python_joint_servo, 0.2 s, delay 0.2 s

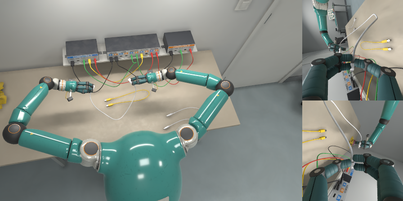R joints 117 82 -92 117 4 29 65, 470 -20 221, 1 97 -24, -34 23 91, 2, tips 0 -11 130, 12 8 130, -12 9 131. L joints 112 99 -90 104 -5 65 76, 460 198 213, -9 -93 -35, 19 33 -93, 2, tips 0 11 129, 12 -8 129, -12 -9 131. Torso joints 363. Base. Camera -191 109 1347, 42 -17 -89, -19 -98 10
right.servo_j([2.048, 1.436, -1.602, 2.042, 0.076, 0.512, 1.134])
right.gripper.move(0.002)
right.move_thumb(0.000, -0.011, 0.130)
right.move_index(0.012, 0.008, 0.130)
right.move_middle(-0.012, 0.009, 0.131)
left.servo_j([1.953, 1.727, -1.576, 1.808, -0.094, 1.135, 1.326])
left.gripper.move(0.002)
left.move_thumb(0.000, 0.011, 0.129)
left.move_index(0.012, -0.008, 0.129)
left.move_middle(-0.012, -0.009, 0.131)
torso.move(0.363)
base.move(0.000, 0.000, 0.000)

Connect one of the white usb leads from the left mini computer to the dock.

right.servo_j([1.593, 1.288, -1.150, 2.089, 0.405, 0.044, 0.920])
right.gripper.move(0.000)
right.move_thumb(0.000, 0.013, 0.109)
right.move_index(0.012, -0.011, 0.116)
right.move_middle(-0.012, -0.013, 0.116)
left.servo_j([1.763, 1.771, -1.592, 1.756, 0.343, 0.980, 1.113])
left.gripper.move(0.000)
left.move_thumb(0.000, -0.013, 0.109)
left.move_index(0.012, 0.011, 0.116)
left.move_middle(-0.012, 0.012, 0.116)
